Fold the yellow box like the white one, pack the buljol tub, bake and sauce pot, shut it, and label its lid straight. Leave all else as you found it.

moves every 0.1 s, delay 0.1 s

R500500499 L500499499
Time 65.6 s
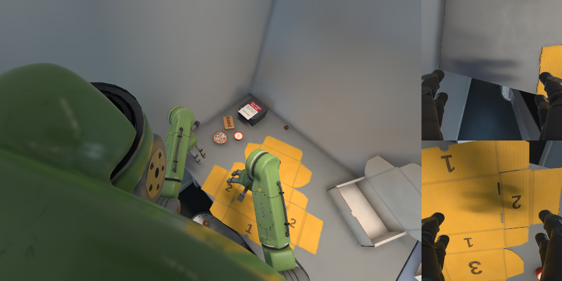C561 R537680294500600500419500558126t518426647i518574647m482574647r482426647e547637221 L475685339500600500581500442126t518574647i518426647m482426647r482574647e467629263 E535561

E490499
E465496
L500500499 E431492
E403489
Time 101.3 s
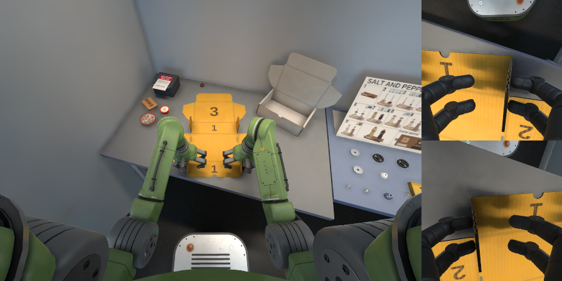C557 R527673330480598500402480501042t518471631i518529631m482529631r482471631e549625255 L483673331520598500402520501042t519529631i518471630m482471630r482529630e454623257 E500557

R488511499t500501500 L512510499
R491511499 L509510499
R494510499 L505510499
R497506499 L503507499
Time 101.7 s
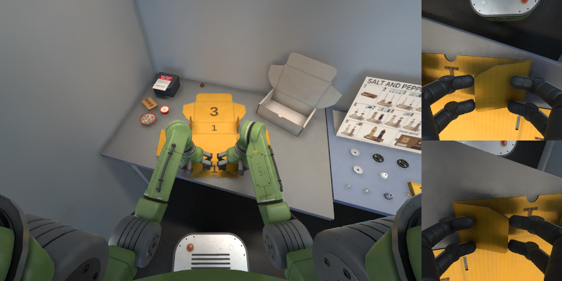C557 R521678330479598500402479501042t518471631i518529631m482529631r482471631e548627255 L488678331521598500402521501042t519529631i518471630m482471630r482529630e455625257 E500557

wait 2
Rr500501500 Lr500500501
hold
Rt500499500
hold
R500499500 L501499499
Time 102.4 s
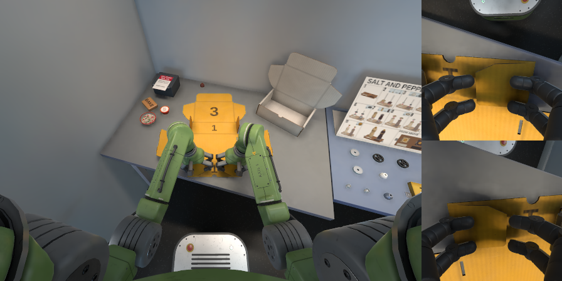C557 R521679330479598500402479501042t518471630i518529631m482529631r482471630e548628255 L489679331520598500402520501042t519529630i518471630m482471630r482529630e455625257 E500557

R500490500500500499500 L500490499500500501500e501500502
R501478499500500498500 L499479499500500502500e501498504
R501467499500500497500r500500501e499493501 L499468500500500503500r500499501e502489505
R502462500500500496500e499499504 L498462500500500504500e503482508
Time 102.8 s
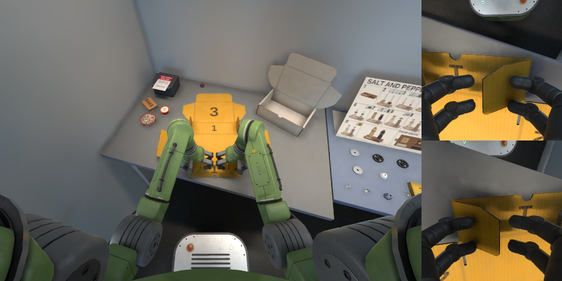C557 R521674330481598500402481501042t518471630i518529631m482529631r482471630e548627255 L489674331518598500402518501042t519529631i518471630m482471630r482529631e455626257 E500557

R506463506500500495500 L493462505500500505500r500499500
R512466513499500493500 L488465513500500506500r500500499
R518472521499500492500 L483473522499500507500
R521479526499500492500 L479480527499500508500
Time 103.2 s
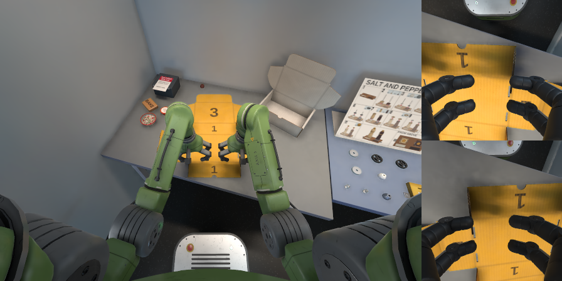C557 R525659335490599501401490502042t518471630i518529631m482529631r482471631e546623261 L485659335511599500401511501042t519529631i518471630m482471630r482528631e457619263 E500557

R520485525500500493500r500500499 L480484525500500508500
R517488520500500494500 L484487520501500506500
R510492510500500496500 L491492510501500504500
hold
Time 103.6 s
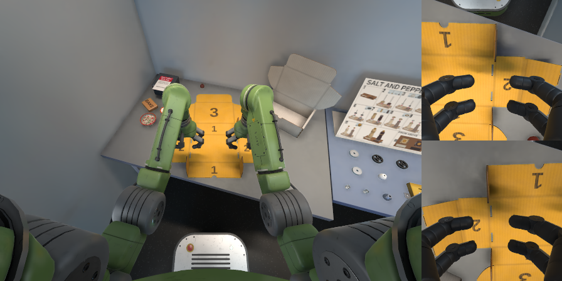C557 R533653344499600499400499502042t518471630i518529631m482529631r482471630e545615270 L477653345501600500400501501042t519529631i518471630m482471630r482529631e458612272 E500557

L500499498
hold
hold
Lt500505506i500495506m500495506r500506506
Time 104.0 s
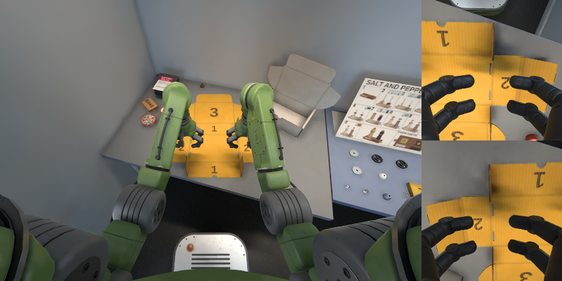C557 R534653344500600500400500502042t518471630i518529631m482529631r482471630e545614272 L476653345500600500400500501042t519529631i518471630m482471630r482529631e459612273 E500557

Lt500515512i500481514m500481514r500519514
Lt500531516i500466516m500466516r500535516
Lt500535510i500463509m500463509r500537509
Lt500526504i500475503m500475503
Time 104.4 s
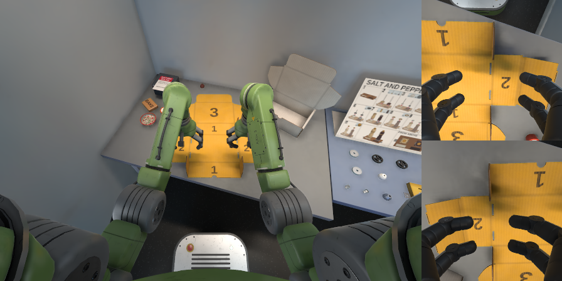C557 R534653344500600500400500502042t518471630i518529631m482529631r482471630e545614272 L476653345500600500400500501091t519552646i518445646m482445646r482556647e459612273 E500557

Lt500515499i500488499m500488499r500512499
Li500496500m500496500r500504500
hold
Rr500499501
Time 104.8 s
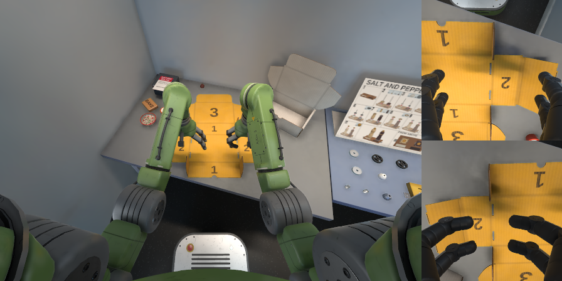C557 R534653344500600500400500502042t518471630i518529631m482529631r482471630e545614272 L476653345500600500400500501126t519573647i518426646m482426646r482574646e459612273 E500557

Rt500495506i500505505m500505505r500494506
Rt500484514i500519514m500519514r500481515
Rt500468516i500535516m500535516r500466516
Rt500466510i500538509m500538509r500463509
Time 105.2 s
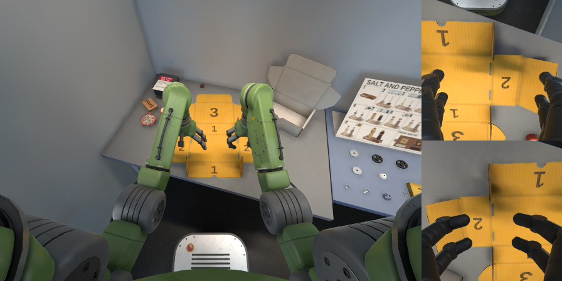C557 R534653344500600500400500502065t519460641i518541641m482541641r482459641e545614272 L476653345500600500400500501126t519574647i518426647m482426647r482574647e459612273 E500557

Rt500474503i500525502m500525502
Rt500486499i500512499m500512499r500488499
hold
Ri500501500m500501500
Rt500493497i500506498m500506498r500493498
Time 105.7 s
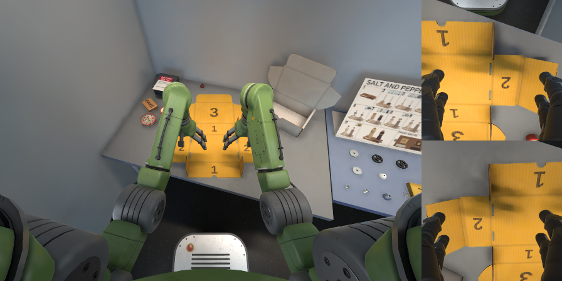C557 R534653344500600500400500502126t519427647i518574646m482574646r482426646e545614272 L476653345500600500400500501126t519574647i518426647m482426647r482574647e459612273 E500557

Rt500489495i500510495m500510495r500489495
hold
Rr500495497
hold
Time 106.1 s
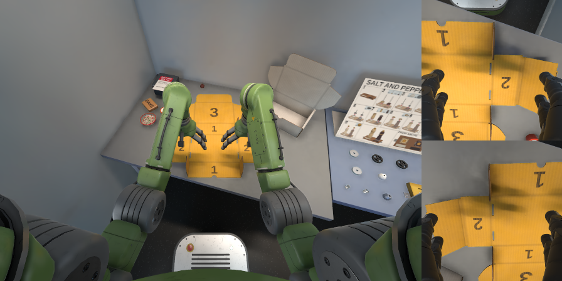C557 R534653344500600500400500502126t519417643i518582643m482582643r482417643e545614272 L476653345500600500400500501126t519574647i518426647m482426647r482574647e459612273 E500557

Ri500501500m500501500
hold
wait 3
R493504508 L499502494
R485509519501500499500 L499506488
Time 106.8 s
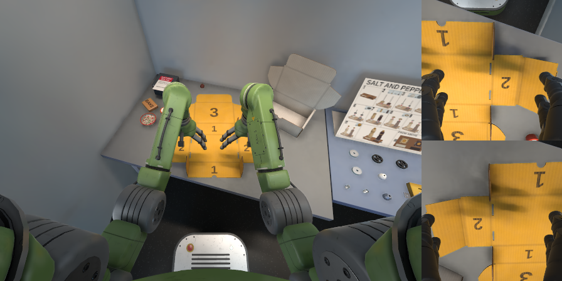C557 R534653344500600500400500502126t519415642i518585642m482585642r482415642e545614272 L476653345500600500400500501126t519574647i518426647m482426647r482574647e459612273 E500557

R478514527 L499509482
R474519530 L499510479
R481530522 L500512480
R490541511501500500500 L500513483
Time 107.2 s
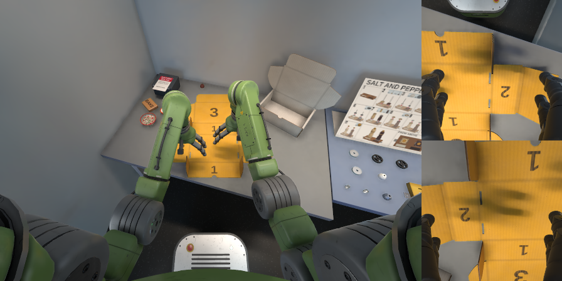C557 R525659355501600500400501502126t519415642i518585642m482585642r482415642e541616282 L476657338500600500400500501126t519574647i518426647m482426647r482574647e457615266 E500557

R497545503 L500513488
R499541500 L500513494
R500530499 L500514498
R500519499 L500513499
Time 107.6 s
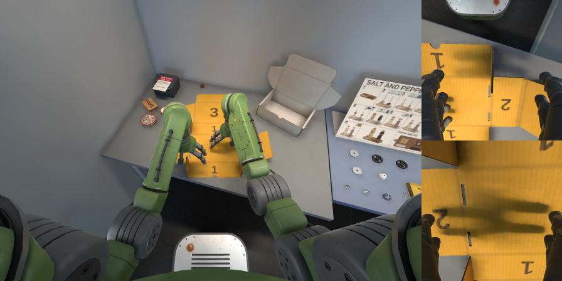C557 R523677358501600500400501502126t519415642i518585642m482585642r482415642e540623284 L476663334500600500400500501126t519574647i518426647m482426647r482574647e456619261 E500557

R500511499 L500511499
R501513498 L500509499
R501513498499500499500t499501500i500498501m500498501r500502501 L500506501
Rt499499498i500496501m500497501r500503501
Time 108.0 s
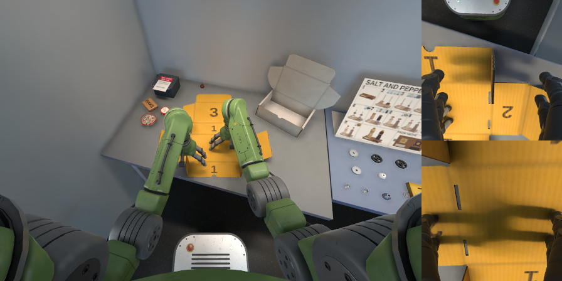C557 R522681360500600501400500501126t519414641i518586641m482585641r482414641e540625285 L476668334500600500400500501126t519574647i518426647m482426647r482574647e456621262 E500557

R501513498t499496496i500496502r500504502
Ri500495503m500496502r500506503
Ri500494503r500508504
Ri500499501m500500501r500503502
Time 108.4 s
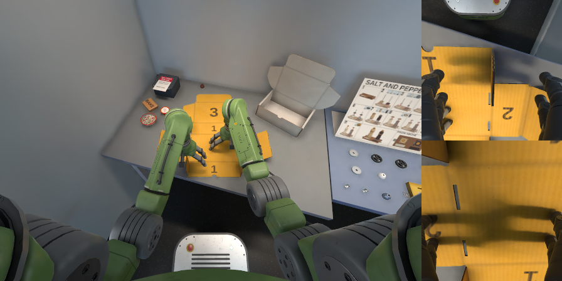C557 R522681360499600501400499501126t518411638i518585641m482585641r482413640e540625285 L476669335500600500400500501126t519574647i518426647m482426647r482574647e456622262 E500557

Rm500499501r500505503
Ri500498502r500506504 L501500502
Ri500496503m500498502r500507505
Ri500495504m500497503
Ri500494504r500509505
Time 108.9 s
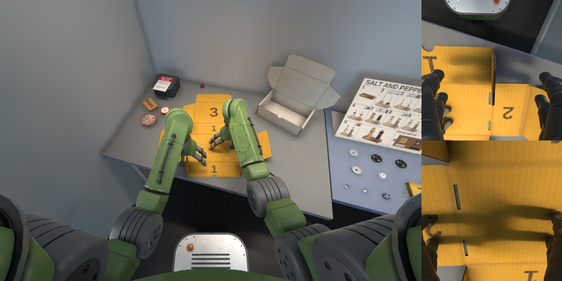C557 R522681360499600502400499501126t518410637i518586641m482585641r482414641e540625285 L476668335500600500400500501126t519574647i518426647m482426647r482574647e456622263 E500557

hold
Lt500498499i500501499m500501499r500499499
Lt500484505i500514504m500514504r500486504
Lt500471507i500518505m500518505r500482505
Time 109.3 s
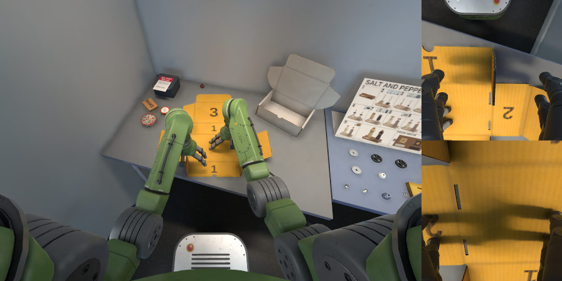C557 R522681360499600502400499501126t518410637i518585642m482585643r482414642e540625285 L476668335500600500400500501126t519573646i518426647m482426647r482574647e456622263 E500557

Lt500471506i500519505m500519505r500481505
Lt500471503i500519503m500515502r500485502
Lt500471500i500519502m500510501r500490501
Lt500472497i500519501m500508500r500492500
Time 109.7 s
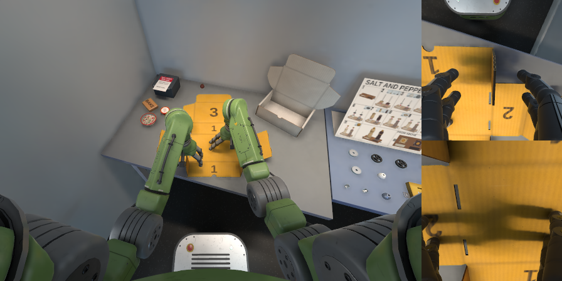C557 R522681360499600502400499501126t518410637i518585642m482585643r482414642e540625285 L476668335500600500400500501077t519540654i518447652m482446652r482554652e456622263 E500557

Lt500480495i500519499m500507499r500493499
Lt500486494i500519498m500506499r500494499
Lt500488493i500518498m500506499r500494499
Li500518496m500506498r500494498
